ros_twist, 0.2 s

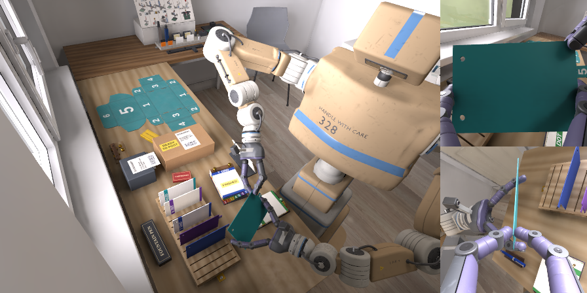R 434 -104 247, 50 59 -64, 6 -76 -65, 0, tips 0 -9 145, 0 8 146. L 492 -68 185, 17 -96 -20, -96 -21 19, 126, tips 0 82 141, 0 -79 142. Base. Camera 861 111 914, -52 -45 -72, -70 71 7

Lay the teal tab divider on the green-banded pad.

right_twist: {linear: {x: 0.000, y: 0.000, z: 0.000}, angular: {x: 0.00, y: 0.00, z: 0.00}}
right_gripper: {position: 0.013}
right_thumb: {thumb_x: 0.000, thumb_y: -0.023, thumb_z: 0.001}
right_index: {index_x: 0.000, index_y: 0.025, index_z: 0.003}
left_twist: {linear: {x: 0.000, y: 0.000, z: 0.000}, angular: {x: 0.00, y: 0.00, z: 0.00}}
left_gripper: {position: 0.126}
left_thumb: {thumb_x: 0.000, thumb_y: -0.007, thumb_z: 0.001}
left_index: {index_x: 0.000, index_y: 0.011, index_z: 0.000}
cmd_vel: {linear: {x: 0.000, y: 0.000}, angular: {z: 0.00}}
